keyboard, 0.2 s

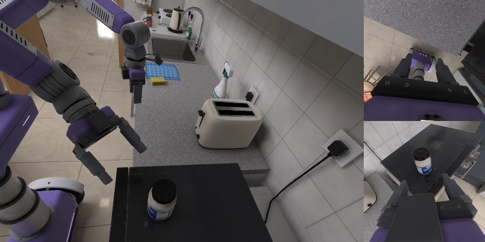R -64 352 234, 73 50 -47, -54 0 -84, 92. L -106 424 588, 1 100 0, 37 0 -93, 62. Camera 644, 12 66 74, 98 -18 0

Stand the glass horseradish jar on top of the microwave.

esc
